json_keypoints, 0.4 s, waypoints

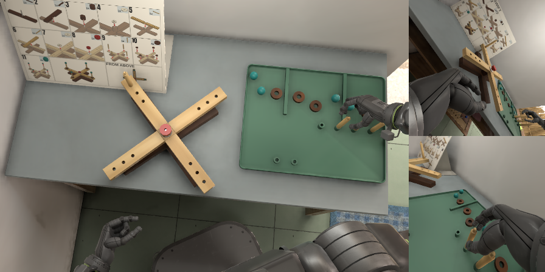R 317 -514 96, 0 41 -91, 100 0 0, 30, tips 12 18 104, 20 61 105, 5 60 105, -9 34 56, -18 32 50. L 287 109 107, 1 -100 1, -91 0 41, 8, tips 12 -25 105, 13 -54 106, 6 -37 62, -8 -33 55, -18 -33 50. Base. Camera 186 -37 1130, 23 -10 -97, -40 -92 0
{"right": {"points": [317.2, -562.3, 205.1, 291.7, -513.6, 95.6, 342.0, -513.4, 95.5], "thumb": [12.3, 17.8, 104.2], "index": [19.5, 61.0, 105.2], "middle": [5.4, 60.5, 105.5], "ring": [-8.6, 33.5, 55.6], "little": [-18.0, 32.5, 50.2]}, "left": {"points": [285.9, 228.8, 106.1, 274.1, 108.8, 113.0, 299.4, 108.9, 101.6], "thumb": [12.3, -24.9, 104.6], "index": [12.6, -53.6, 105.8], "middle": [5.6, -37.0, 62.3], "ring": [-8.4, -33.4, 55.0], "little": [-17.9, -32.6, 49.8]}, "base": [0.0, 0.0, 0.000]}

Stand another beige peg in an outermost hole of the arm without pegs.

{"right": {"points": [316.6, -562.1, 193.3, 291.9, -513.1, 83.7, 341.5, -512.9, 83.8], "middle": [5.4, 60.5, 105.6], "ring": [-8.7, 34.3, 53.9], "little": [-17.8, 32.4, 50.2]}, "left": {"points": [286.4, 229.3, 105.4, 274.4, 109.3, 112.9, 300.3, 109.4, 101.2], "thumb": [12.2, -24.9, 104.6], "index": [12.1, -53.8, 105.8], "middle": [5.6, -37.0, 61.8], "ring": [-8.5, -33.4, 55.1], "little": [-17.6, -32.6, 49.9]}, "base": [0.0, -0.1, 0.000]}
